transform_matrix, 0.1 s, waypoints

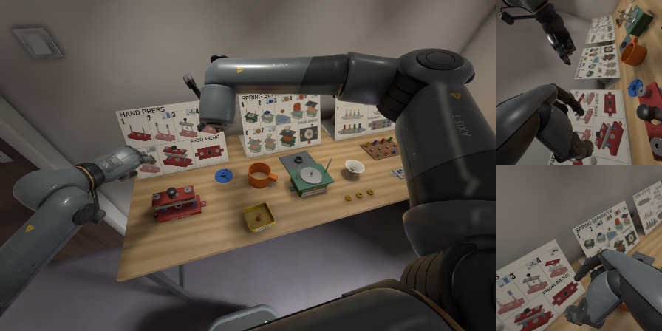R 638 -17 316, 47 53 -71, 60 -78 -19, 27, tips 17 17 123, 26 76 125, 6 44 75, -13 40 66. L 578 206 243, 65 -3 -76, -41 83 -37, 27, tips 17 -16 123, 26 -77 125, 6 -44 75, -13 -40 67. Base. Head -14 47. Camera 127 -19 656, 66 -17 -73, -25 -97 0
right matrix: 0.652 0.597 0.468 0.638 0.337 -0.780 0.526 -0.017 0.679 -0.185 -0.710 0.316; gripper: 0.027; thumb: 0.017 0.017 0.123; index: 0.026 0.076 0.125; middle: 0.006 0.044 0.075; ring: -0.013 0.040 0.066
left matrix: -0.647 -0.407 0.646 0.578 -0.551 0.834 -0.026 0.206 -0.528 -0.373 -0.763 0.243; gripper: 0.027; thumb: 0.017 -0.016 0.123; index: 0.026 -0.077 0.125; middle: 0.006 -0.044 0.075; ring: -0.013 -0.040 0.067
base: 0.000 0.000 0.000
head: -0.248 0.819

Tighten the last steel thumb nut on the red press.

done
